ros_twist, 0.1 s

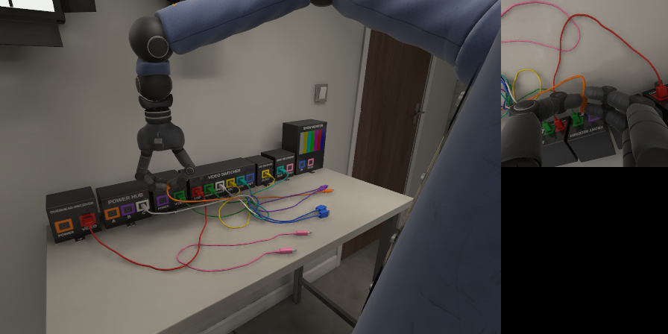R 745 43 137, 4 -3 -100, 43 90 -1, 2, tips 0 -15 159, 15 9 159, -15 12 160. Base. Camera 82 250 423, 77 -55 -33, -58 -81 0

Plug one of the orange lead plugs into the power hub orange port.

twist: {linear: {x: 0.070, y: 0.250, z: -0.130}, angular: {x: 0.05, y: 0.03, z: 0.84}}
gripper: {position: 0.000}
thumb: {thumb_x: 0.000, thumb_y: 0.000, thumb_z: 0.000}
index: {index_x: 0.000, index_y: 0.000, index_z: 0.000}
middle: {middle_x: 0.000, middle_y: 0.000, middle_z: 0.000}
cmd_vel: {linear: {x: 0.000, y: 0.000}, angular: {z: 0.00}}
